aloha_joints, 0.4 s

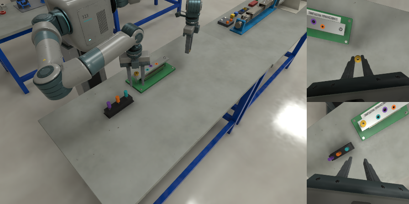R joints 92 33 -80 115 -84 99 -52, 525 -120 162, 0 0 -100, 71 71 0, 46. L joints 100 55 -95 114 -85 90 73, 552 306 133, 2 0 -100, -25 97 0, 25. Torso joints 650. Base. Camera 1040 -630 843, -41 51 -75, 78 63 0
[1.744, 0.964, -1.664, 1.981, -1.479, 1.569, 1.267, 0.20, 1.606, 0.574, -1.394, 2.010, -1.465, 1.734, -0.912, 0.36, 0.650, 0.000, 0.000, 0.000]

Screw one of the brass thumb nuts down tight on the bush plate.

[1.757, 0.898, -1.644, 2.280, -1.443, 1.550, 1.993, 0.12, 1.583, 0.489, -1.369, 2.096, -1.466, 1.744, -1.369, 0.36, 0.649, 0.000, 0.000, 0.000]
